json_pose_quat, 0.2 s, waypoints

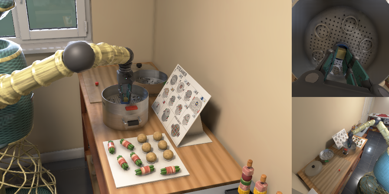R 679 17 138, 0 1 -100, -98 -18 0, 24. Base. Camera 598 -1535 927, 11 88 -45, 99 -11 3
{"arm": {"position": [0.679, 0.017, 0.138], "rotation": [0.003, -0.767, 0.641, 0.004], "gripper": 0.024}, "base": [0.000, 0.000, 0.000]}

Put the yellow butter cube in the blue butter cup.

{"arm": {"position": [0.678, 0.017, 0.138], "rotation": [0.003, -0.765, 0.644, 0.004], "gripper": 0.039}}
